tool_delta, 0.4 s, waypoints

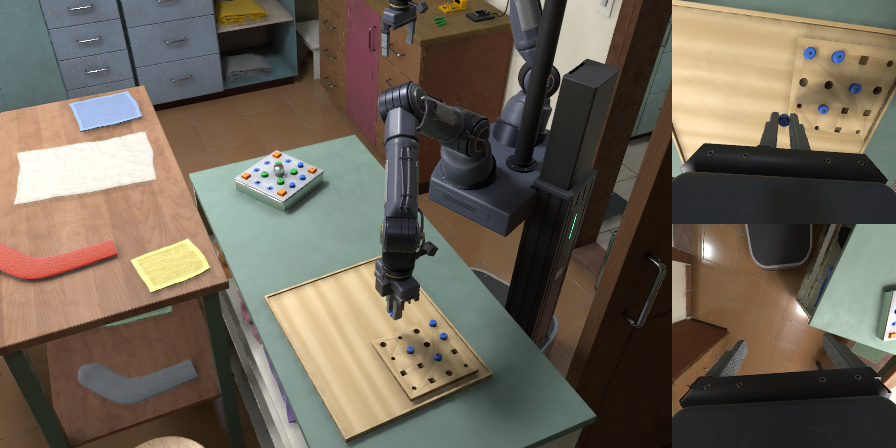R 187 849 1891, 0 100 0, -67 0 -74, 110. L 125 1074 996, 0 100 0, 46 0 -89, 15. Base. Camera 1157, 0 64 77, 100 1 0

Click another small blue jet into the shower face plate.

R499500500500500500500 L485351492500500488485
